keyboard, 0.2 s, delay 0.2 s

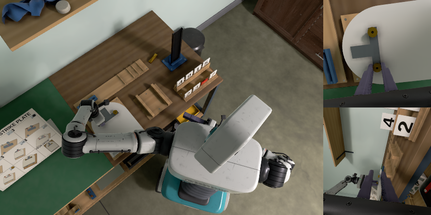R 126 1286 439, -89 -1 46, 0 100 1, 22. L -358 1314 408, 0 100 0, 65 0 -76, 23. Base. Camera 1388, -1 94 35, 100 1 0

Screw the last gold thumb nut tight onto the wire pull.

L> e24 x23
